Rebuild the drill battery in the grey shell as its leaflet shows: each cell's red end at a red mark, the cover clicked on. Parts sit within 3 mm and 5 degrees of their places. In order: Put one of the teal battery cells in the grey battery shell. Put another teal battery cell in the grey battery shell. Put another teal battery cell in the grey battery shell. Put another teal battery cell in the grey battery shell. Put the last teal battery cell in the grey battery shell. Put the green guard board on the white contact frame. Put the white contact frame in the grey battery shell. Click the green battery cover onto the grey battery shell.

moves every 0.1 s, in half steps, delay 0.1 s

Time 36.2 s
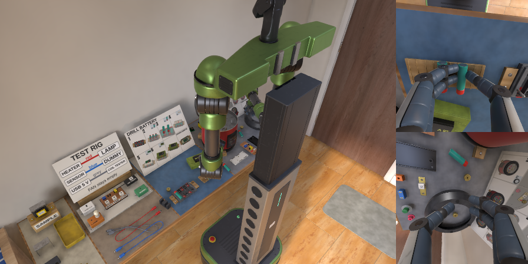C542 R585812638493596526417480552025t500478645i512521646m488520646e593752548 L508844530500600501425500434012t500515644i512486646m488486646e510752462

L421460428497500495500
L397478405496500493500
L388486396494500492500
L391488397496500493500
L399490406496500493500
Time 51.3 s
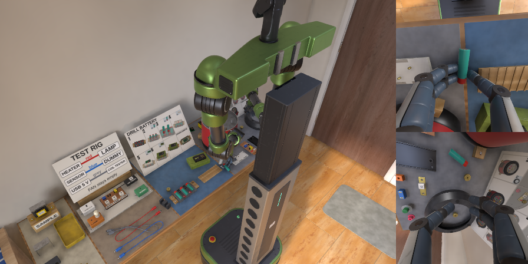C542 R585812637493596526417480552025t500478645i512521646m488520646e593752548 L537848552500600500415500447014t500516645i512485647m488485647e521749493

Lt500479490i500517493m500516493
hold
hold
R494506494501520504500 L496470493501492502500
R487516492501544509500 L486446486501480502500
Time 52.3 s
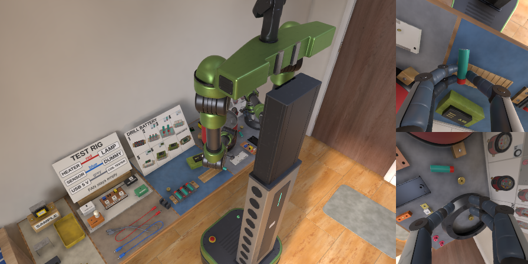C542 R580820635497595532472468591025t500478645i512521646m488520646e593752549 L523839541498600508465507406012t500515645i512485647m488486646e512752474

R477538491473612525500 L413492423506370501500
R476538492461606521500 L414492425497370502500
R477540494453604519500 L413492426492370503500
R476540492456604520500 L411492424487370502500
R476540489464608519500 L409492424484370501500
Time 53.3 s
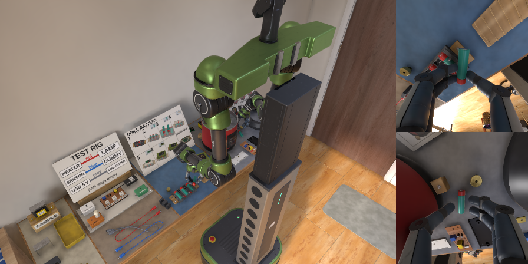C542 R570838631489599496593511535025t500478645i512521646m488520646e594750560 L484836508498599486600503506012t500515645i512485647m488486646e523751456

R499514498 L417496433492384506500
L436506447493412504500
L459518463496442505500
R501498497 L478518478498470504500
L491510489
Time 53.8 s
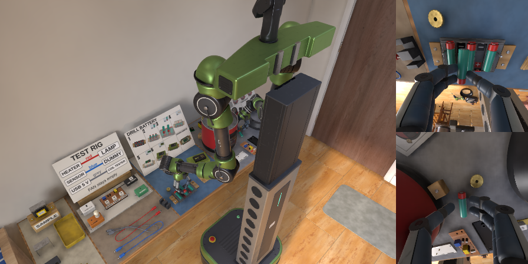C542 R570840631488599496594512531025t500478645i512521646m488520646e594750561 L471838498507598483577505564012t500515645i512485647m488486646e527751462

hold
hold
hold
hold
hold
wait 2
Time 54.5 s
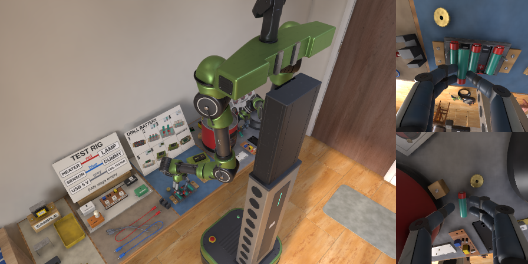C542 R570840631488599496594512532025t500478645i512521646m488520646e594750561 L471838497506598483576506565012t500515645i512485647m488486646e527751462

L502508496512500504500
L504518495523500506500t500481492
L504526495523500506500
L502526496517500503500
hold
L502508499t500486494i500513495m500513495
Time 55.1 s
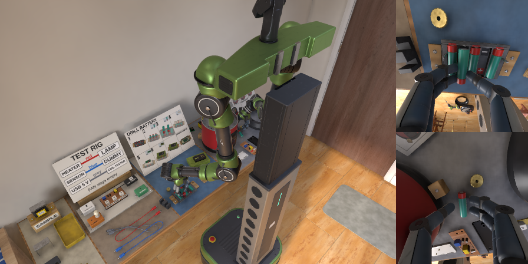C542 R570840631488599496594512532025t500478645i512521646m488520646e594750561 L471842497503600495576500565012t500515645i512485647m488486646e529750463

Lt500495498i500505498m500504498
Lt500501500i500499500m500499500
Lt500502500i500498500m500498500
Lt500503500i500497500m500497500
L501500497
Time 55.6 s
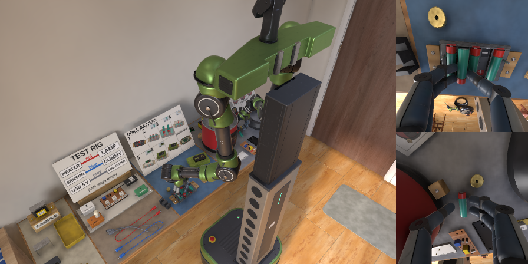C542 R570840631488599496594512532025t500478645i512521646m488520646e594750561 L471843497503600496576500565016t500516645i512483647m488483647e529750463

Lt500503500i500498500
hold
hold
Lt500502501
Lt500503501i500498500
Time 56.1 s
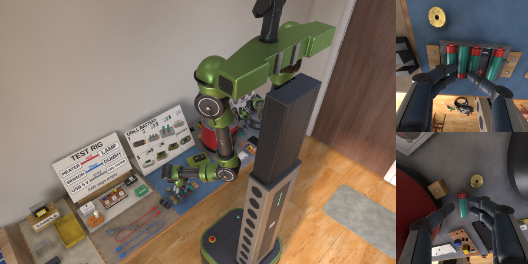C542 R570840631489599496594512532025t500478645i512521646m488520646e594750561 L471843497503600496576500565019t500518644i512482647m488482646e529750463

hold
hold
R499510496500502500500 L502478499
R500522493 L502456499501500502500t500507501i500494501m500495500
R500528493500502500500 L502444499505500504500i500495500
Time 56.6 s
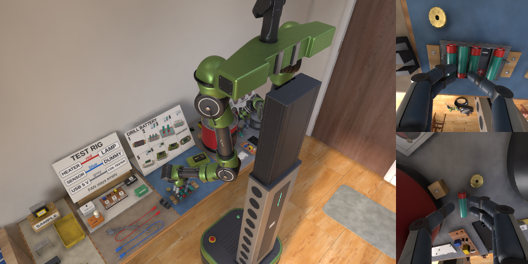C542 R569841631489599496594512531025t500478645i512521646m488520646e594750561 L471841497503600496576500565022t500520645i512481646m488482646e531750462

R499528496 L501448497507500507500t500503500
R501526497 L502466496t500501500i500499500
R501526497
hold
hold
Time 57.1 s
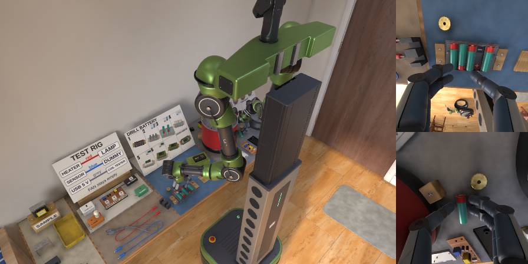C542 R569847630488599496594512531025t500478645i512521646m488520646e594749564 L471833497500600499576501565031t500524645i512476647m488477647e535749461

hold
Rt500504500i500496500m500496500
Rt500505500
Rt500505500i500495500m500496500
Rt500505500i500495500m500496500
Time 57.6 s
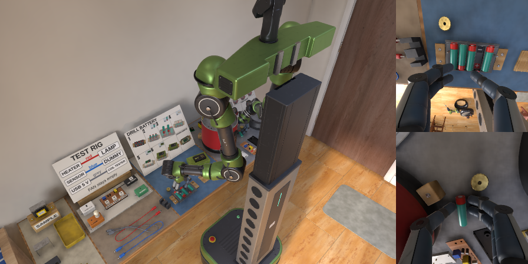C542 R569847630489599496594512531019t500482645i512518646m488518646e594749564 L471833497500600499576501565031t500524645i512476647m488477647e535749461

Rt500505500i500495500m500496500
Rt500501500i500500501m500495500
Rt500504498i500497499m500497499
Rt500512494i500490496m500492496
Rt500520490i500484493m500486494
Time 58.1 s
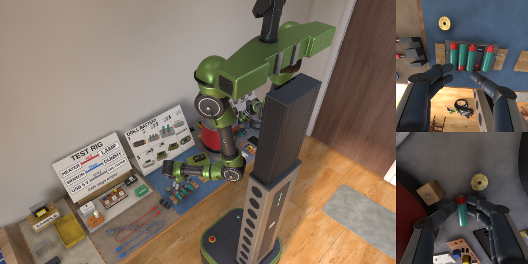C542 R569847631489599496594512531014t500484646i512515647m488515647e594749564 L471833497500600499576501565031t500524645i512476647m488477647e535749461

Rt500520490i500484493m500485493
Rt500519491i500484493
Rt500518492m500484494
Ri500483493
hold
hold
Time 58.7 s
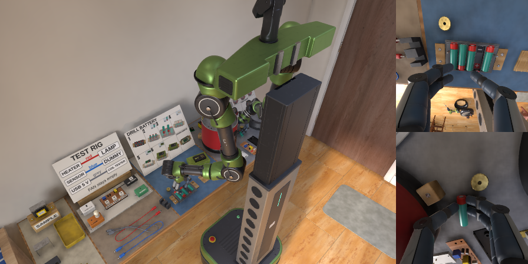C542 R569847631489599496594512531011t500486644i512515646m488515646e594749564 L471833497500600499576501565031t500524645i512476647m488477647e535749461

R502478499 L480492480502494503500
R505454504502498499500 L455482458502488506500
R521432517504490495500 L424472433501480509500
R540426531505480489500 L408466415499478510500
R554428546506474487500 L398462407498476511500
R556436549506472487500 L402464409497476509500
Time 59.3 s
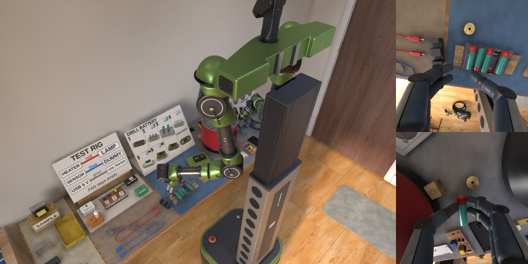C542 R574836634492600498592508538011t500486644i512515646m488515646e594750563 L458828486495600500568503573031t500524645i512476647m488477647e531750469

R548450543504476488500 L419470424497480509500
R535464532503480491500 L440478442497484507500
R523478516 L465486465
hold
hold
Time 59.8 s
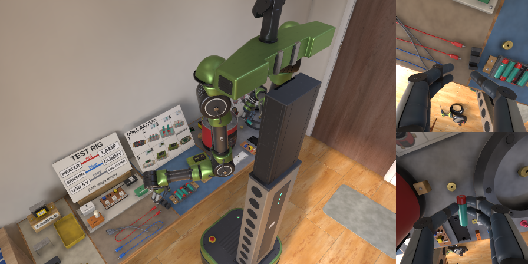C542 R582828642499600500586501551011t500486644i512515646m488515646e595748568 L443823473490600498558507581031t500524645i512476647m488477647e522751471

hold
hold
B501497496
B505490486
B510478472
